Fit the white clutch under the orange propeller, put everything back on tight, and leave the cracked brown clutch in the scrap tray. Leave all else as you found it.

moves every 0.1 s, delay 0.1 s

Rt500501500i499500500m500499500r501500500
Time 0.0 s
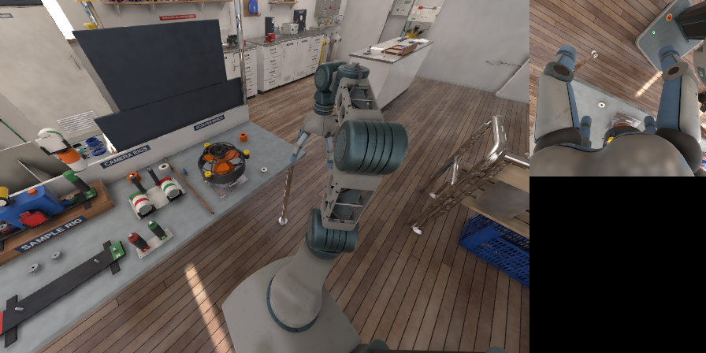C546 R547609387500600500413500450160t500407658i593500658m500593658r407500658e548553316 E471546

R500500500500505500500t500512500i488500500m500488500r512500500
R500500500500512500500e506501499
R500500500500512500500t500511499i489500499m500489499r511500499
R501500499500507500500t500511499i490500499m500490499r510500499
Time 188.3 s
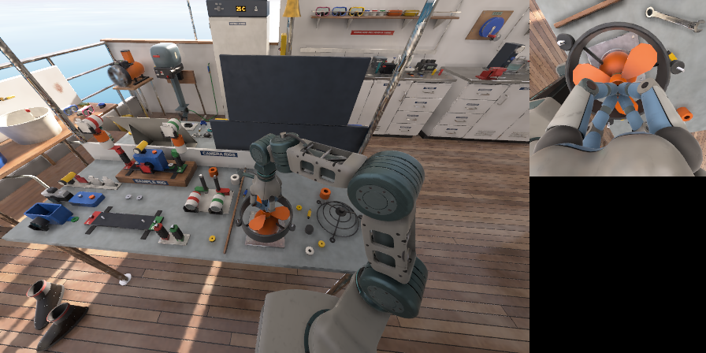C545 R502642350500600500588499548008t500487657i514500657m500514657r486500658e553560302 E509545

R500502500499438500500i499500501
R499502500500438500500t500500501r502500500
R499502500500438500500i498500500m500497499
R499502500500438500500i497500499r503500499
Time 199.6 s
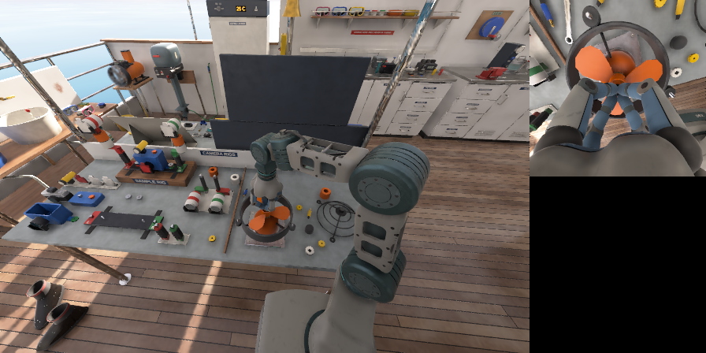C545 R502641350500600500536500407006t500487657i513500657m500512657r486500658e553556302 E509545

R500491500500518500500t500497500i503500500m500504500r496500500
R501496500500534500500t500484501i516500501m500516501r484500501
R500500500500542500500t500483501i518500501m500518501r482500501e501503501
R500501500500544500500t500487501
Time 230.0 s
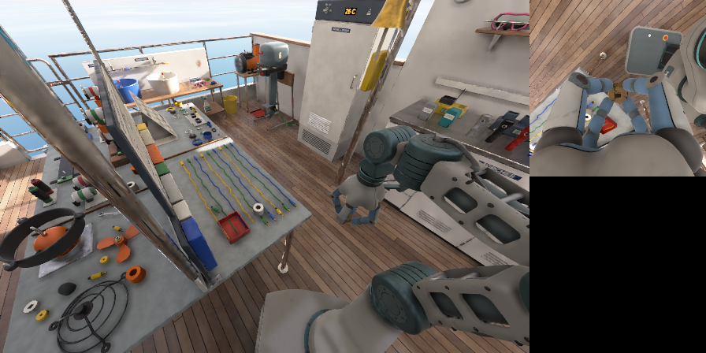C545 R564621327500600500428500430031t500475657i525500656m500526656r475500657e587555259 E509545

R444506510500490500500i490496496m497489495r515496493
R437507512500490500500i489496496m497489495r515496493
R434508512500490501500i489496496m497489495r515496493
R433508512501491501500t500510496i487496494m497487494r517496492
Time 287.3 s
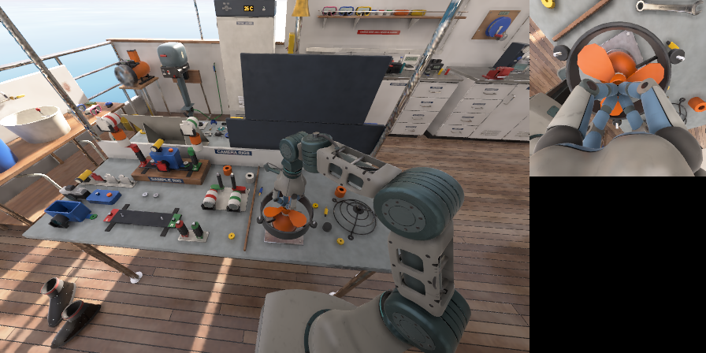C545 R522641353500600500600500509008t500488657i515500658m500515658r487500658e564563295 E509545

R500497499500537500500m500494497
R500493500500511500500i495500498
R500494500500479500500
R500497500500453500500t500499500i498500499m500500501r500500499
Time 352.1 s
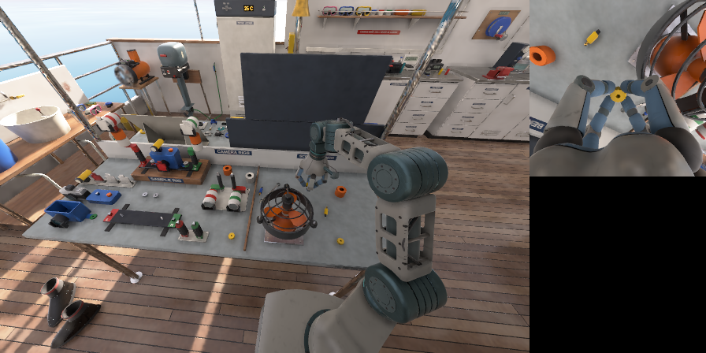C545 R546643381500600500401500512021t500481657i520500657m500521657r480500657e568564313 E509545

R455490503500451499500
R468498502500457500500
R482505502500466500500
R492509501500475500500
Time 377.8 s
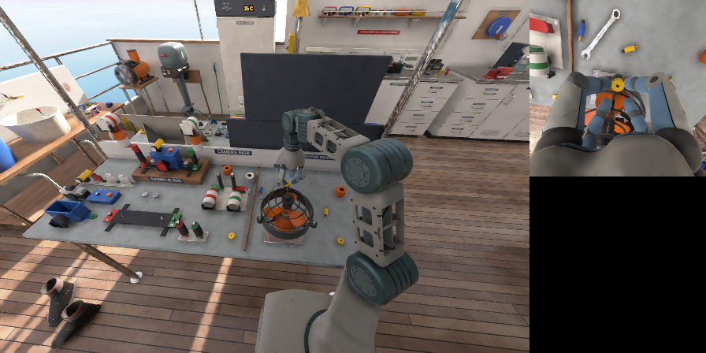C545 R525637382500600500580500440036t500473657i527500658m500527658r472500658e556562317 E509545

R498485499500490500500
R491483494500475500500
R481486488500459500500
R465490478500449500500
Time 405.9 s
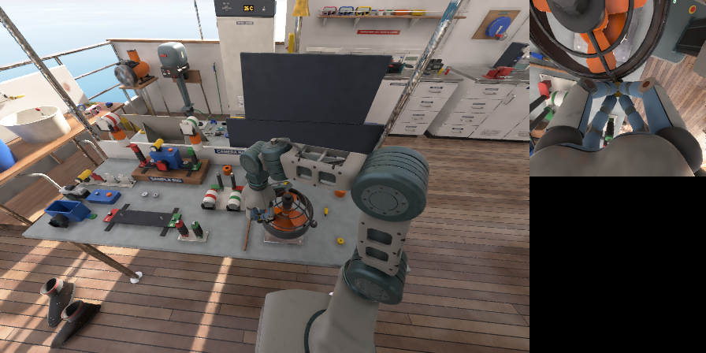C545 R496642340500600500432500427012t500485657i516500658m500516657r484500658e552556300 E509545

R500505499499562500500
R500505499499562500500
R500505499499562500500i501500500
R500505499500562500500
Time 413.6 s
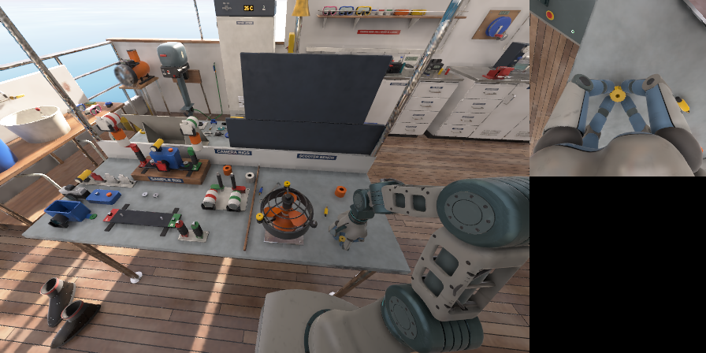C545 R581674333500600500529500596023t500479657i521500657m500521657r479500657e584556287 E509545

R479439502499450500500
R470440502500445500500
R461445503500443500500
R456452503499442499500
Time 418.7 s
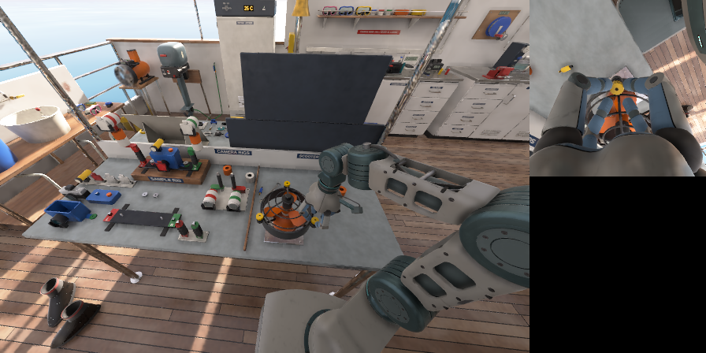C545 R547639336500600500401500487029t500476657i524500657m500525657r476500657e581553276 E509545

R500500500500457500500t500504500i496500500m500496500r504500500
R500500500500457500500t500503501i497500501m500497501r504500501
R500500500500456500500t500504500i496500500m500496500r504500500
R500500500500456500500i498500499m500498499r502500499
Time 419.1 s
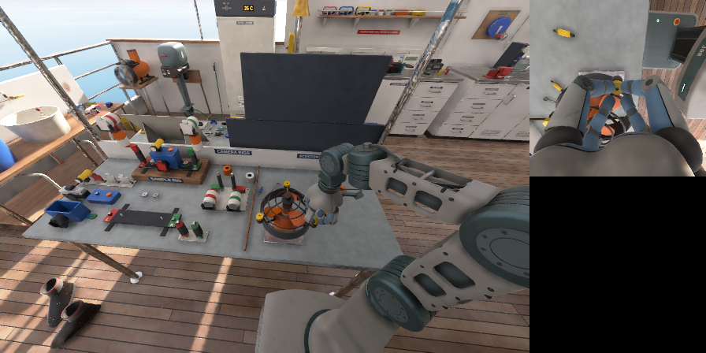C545 R547639336500600500427500431019t500482657i519500657m500519657r481500657e581553276 E509545

R500500500500457500500t500505498i493500497m500493497r506500497
R500500500500457500500t500501499i498500499m500498499r502500499
R500501500500460500500t500503498i495500498m500495498r505500498
R500507500500474500500t500505498i493500497m500493497r508500497
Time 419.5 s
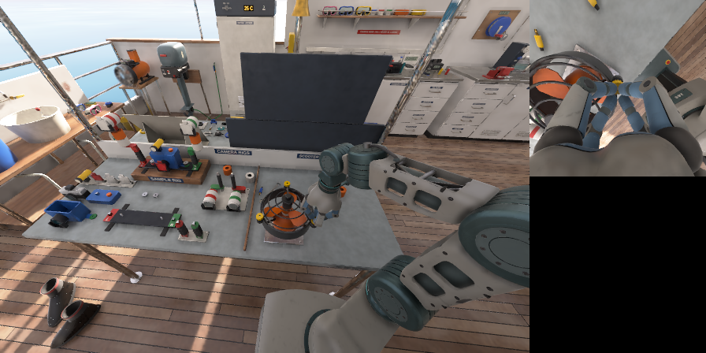C545 R547639336500600500483499401010t500485656i514500656m500515656r486500656e581553276 E509545

R500511500500494500500t500505498i492500496m500492496r509500496
R500509500501523500500
R500505499500548500500t500496502i503500502m500503502r497500502
R500504499499560500500t500499501i499500500m500499500r501500500
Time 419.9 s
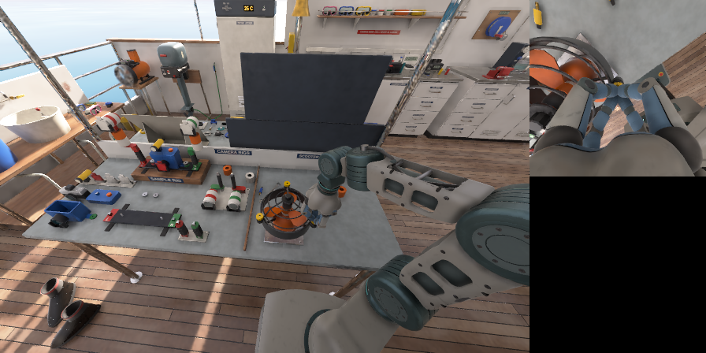C545 R547641336500600500492500400004t500489654i511500654m500511654r490500654e581553276 E509545

R501505500499562500500t500502500i495500498m500495498r505500498
R501505499499562500500t500503499i493500497m500493497r507500497
R501505499499562500500
R501505499499562500500
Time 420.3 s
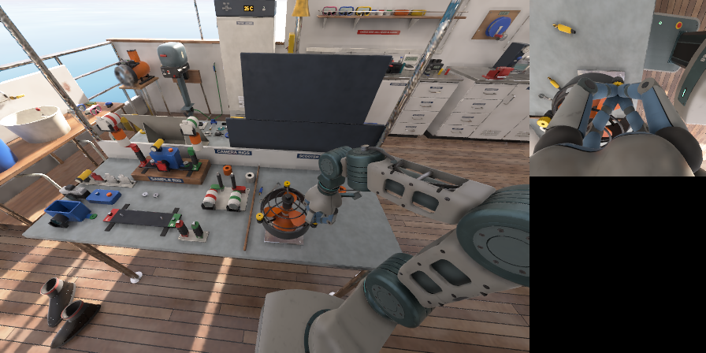C545 R547641336499600501419500442004t500488655i511500655m500512655r489500655e580553276 E509545

R501505498499562500500i495500497m500494497r506500497
R500505498499562500500r505500497
R500505498499562500500i496500498m500495498
R500505498499562500500t500502500r505500498
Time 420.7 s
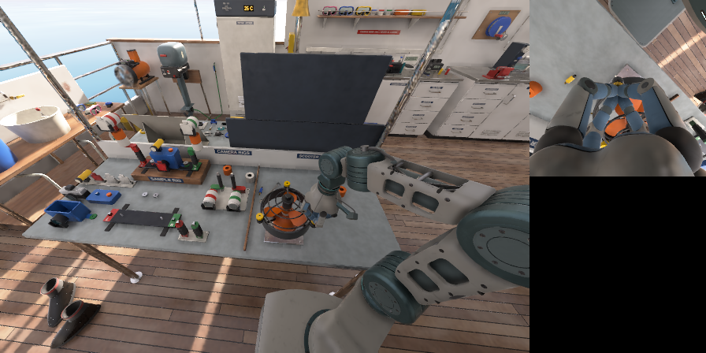C545 R547641336500600501404500526004t500488655i511500655m500511655r490500655e580553276 E509545

R500505498499562500500i495500498
R500505498499562501500t500502499r506500497e502501503
R499505498499562501500i496500498r504500498
R499505498500562501500t500501500i498500499m500497499r503500499
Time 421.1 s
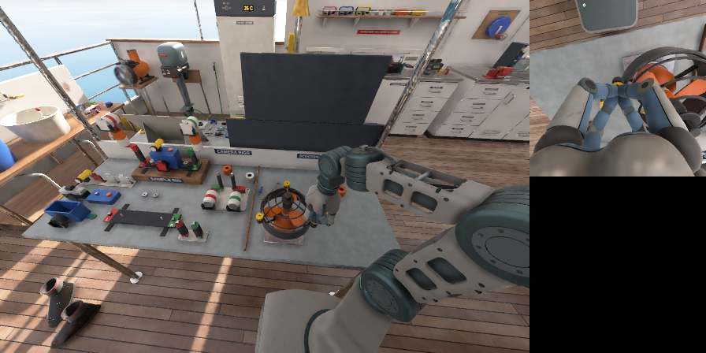C545 R547641336500600500460500592004t500489655i511500655m500511655r490500655e581553276 E509545

R499505500499562500500t500500501m500498499r502500499
R499505500499562500500
R500505500500562500500i499500500m500499500r501500500
R500505500500562500500t500499501i499500500r500500501
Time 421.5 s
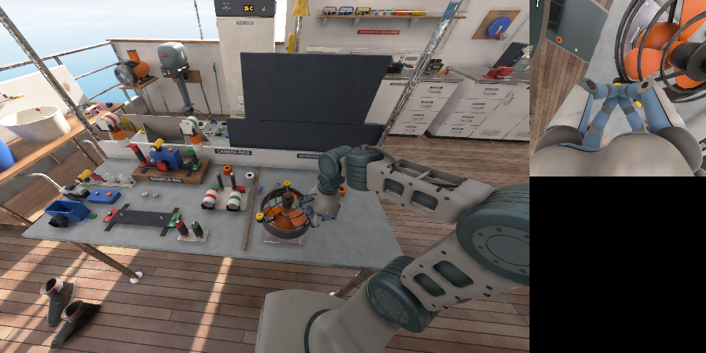C545 R547641336500600500546500589004t500489655i511500655m500512655r489500655e580553277 E509545

R500505500500563500500t500498501i501500501m500501501r499500501
R500505500500563500500t500497501r498500501
R500505499500562500500i502500501m500502501
R500505499500562500500r497500501
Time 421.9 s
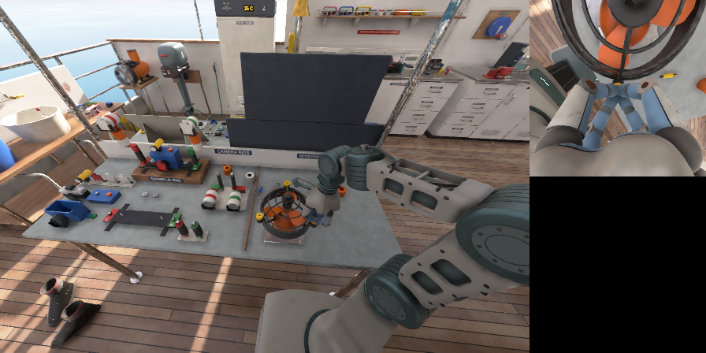C545 R547641336500600500598500519005t500488655i511500655m500512655r489500655e580553277 E509545

R500505499500558500500
R500505499499537500500t500499501i500500501m500500501r499500500
R500505499499515500500t500500501i498500499m500498499r501500499
Rt500501500m500497499r503500499
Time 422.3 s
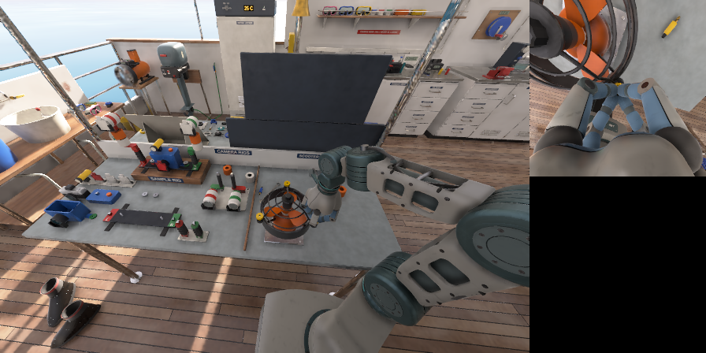C545 R547641336500600500585500447005t500488655i512500655m500512655r488500655e580553276 E509545

Rm500498499r502500499
Rt500499500i499500500m500499500r501500500
R501500499t500499501i500500501m500500501r500500501
R501496499500496500500
R500495499500476500500i499500500m500499500r501500500
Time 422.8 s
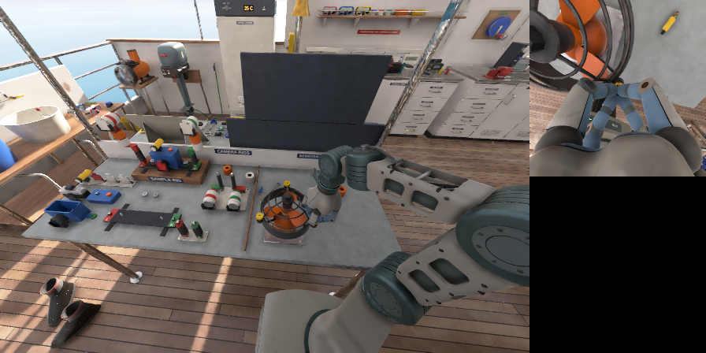C545 R547641336500600500583500445006t500487656i512500656m500512656r488500656e580553276 E509545

R500497499500453500500t500497501i504500501m500503501r496500501
R500499500500442500500
R500500501500451500500t500498501i503500501r497500501
R500500500500474500500
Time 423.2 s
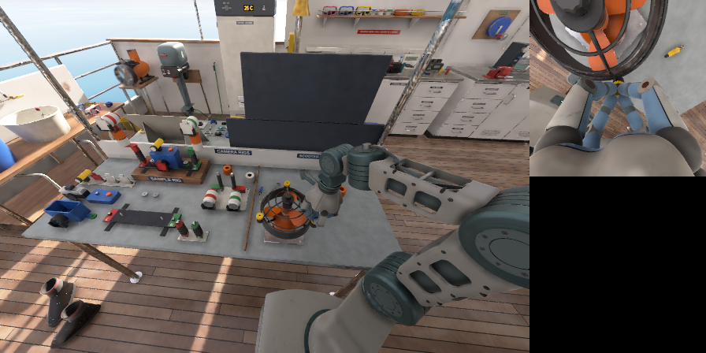C545 R547639336500600500600500498011t500484657i515500657m500515657r485500657e581553275 E509545

hold
hold
R500500500500495500500
R500500500500486500500
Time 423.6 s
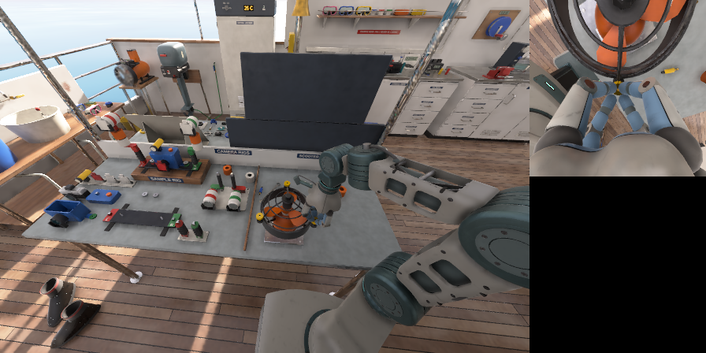C545 R547639336500600500598500521013t500484658i516500657m500516657r484500657e581553276 E509545

R500500500500468500500
R500500500500450500500
R500500500500441500500
R500500500500439500500
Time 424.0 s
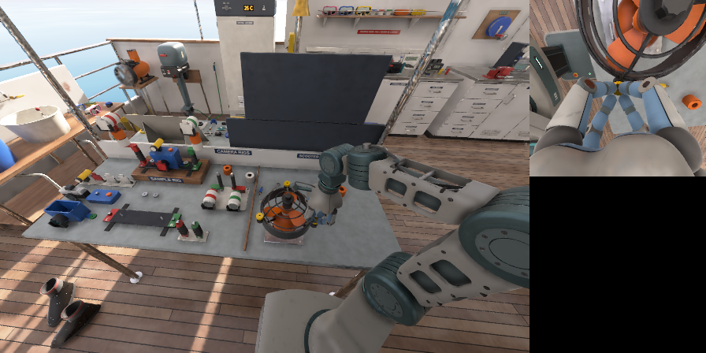C545 R547639336500600500579500561013t500484658i516500657m500516657r484500657e581553276 E509545

R500500500500439500500
R500500500500439500500
R500500500500439500500
R500500500500439500500
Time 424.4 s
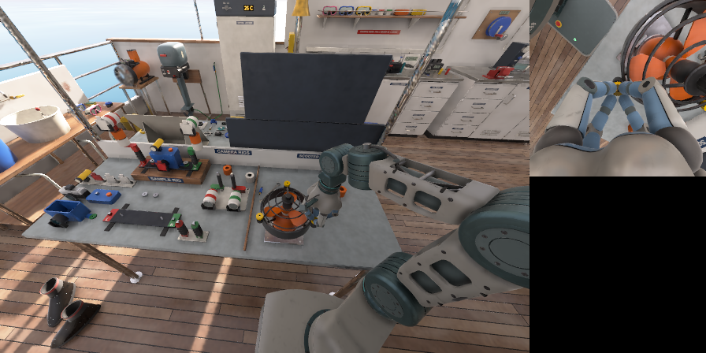C545 R547639336500600500502500600013t500484658i516500657m500516657r484500657e581553276 E509545

R500500500500439500500
R500500500500439500500
R500500500501439500500
R500500500501439500500
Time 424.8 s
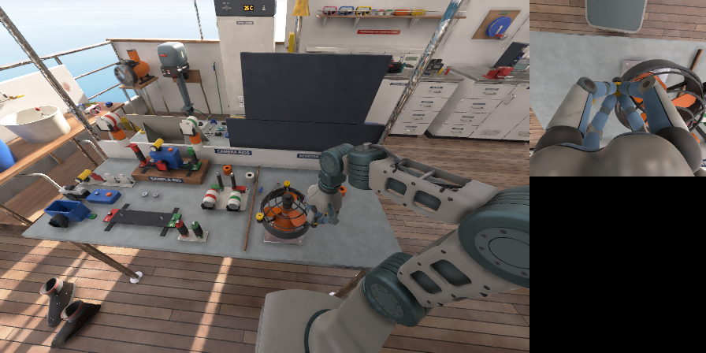C545 R547639336500600500424500565013t500484658i516500657m500516657r484500657e581553276 E509545

R500500500500439499500
R500500500500439499500
R499500501500439500500
R500500500500439500500
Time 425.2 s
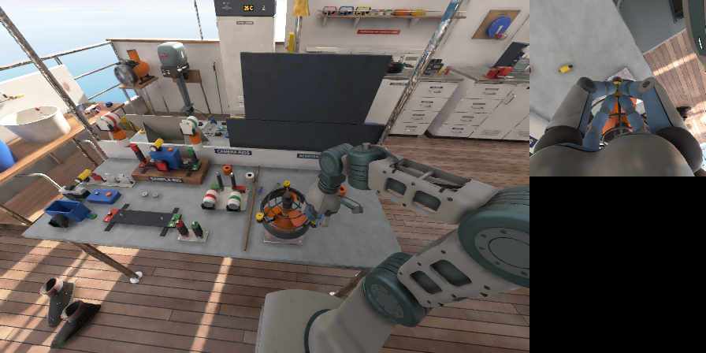C545 R547639336500600500402500481013t500484658i516500657m500516657r484500657e581553276 E509545

R500500500500439500500
R500500500500439500500
R500500500500439500500
R500501500501443500500
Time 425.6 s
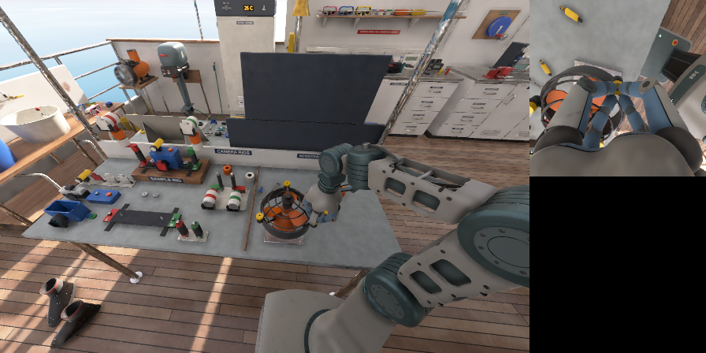C545 R547639336500600500453500412013t500484658i516500657m500516657r484500657e581553276 E509545

R500505500501464500500
R500509500500491500500
R500508500500523500500
R500505500500547500500
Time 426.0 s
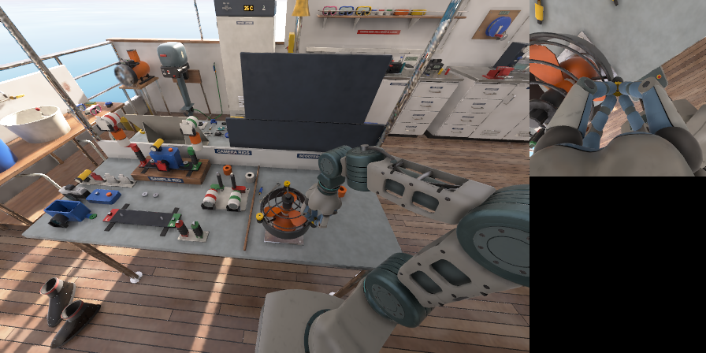C545 R547641336500600500504500400012t500484657i516500657m500516657r484500657e580553276 E509545

R500505499499559500500
R500505499499562500500
R500505499499562500500
R500505499500562500500
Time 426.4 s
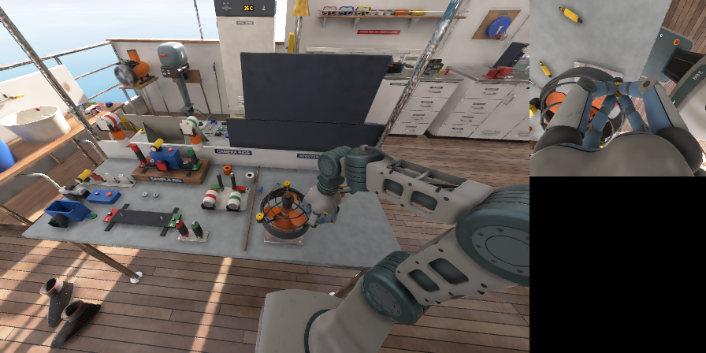C545 R546641336500600500434500425012t500484657i516500657m500516657r484500657e580553276 E509545

R500505499500562501500i501500501
R500504499499562501500t500499500m500501500
R500505499499562501500
R500505499499562500500e502499503
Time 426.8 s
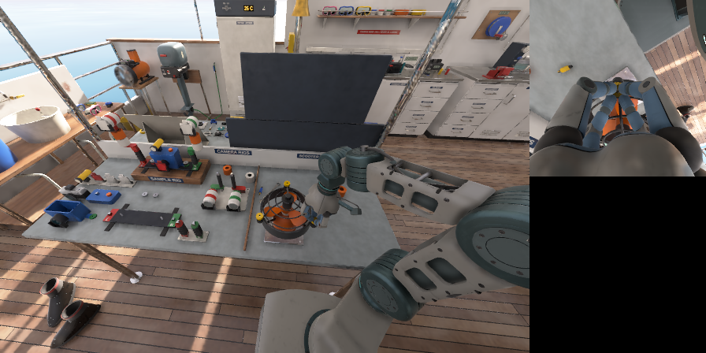C545 R547641336500600501400500504013t500484657i515500657m500516657r484500657e580553276 E509545

R500504499499562500500
R500504498500562501500
R500504500500562500500m500499500
R500504500500562500500t500500501i503500502
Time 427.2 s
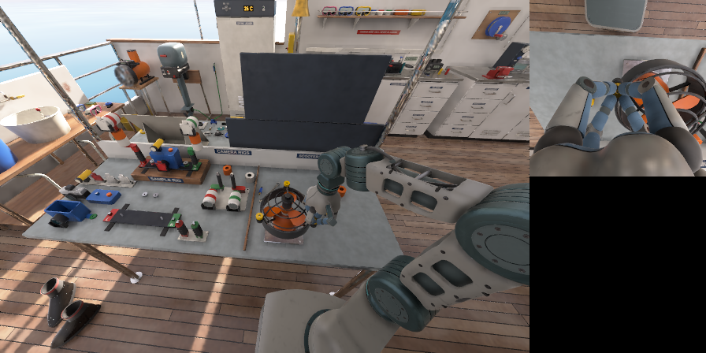C545 R547641336500600500441500580014t500484657i514500657m500517657r484500657e580553277 E509545

R500504500499563500500
R500504499499563501500i504500502r501500500
R500504499500562500500m500499500
R500504499500562500500
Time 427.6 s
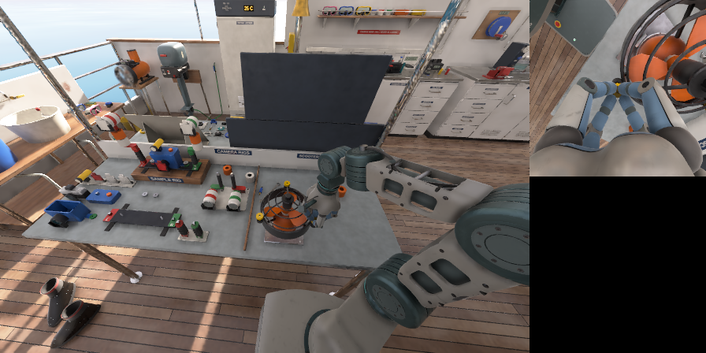C545 R547641336500600500526500597013t500484658i514500657m500517658r484500657e580553277 E509545

R500504499500562500500i504500502
R500504499499562500500t500499500i505500502
R500504499499562500500
R500504499500562500500
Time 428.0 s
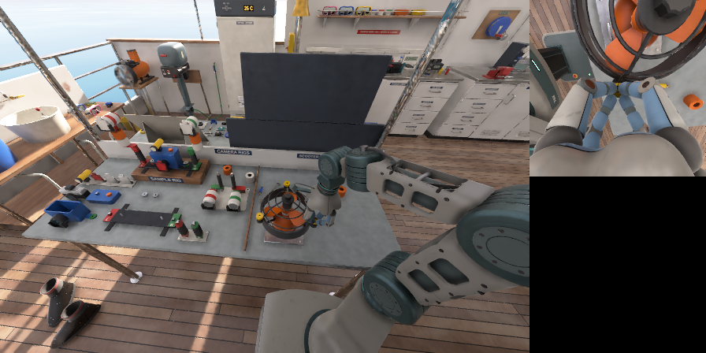C545 R547641336500600500591500541013t500484658i515500657m500516658r484500657e580553276 E509545

R500504499500562500500i505500502
R500503499499558500500m500499500
R500499499499537500500
R500495499500511500500
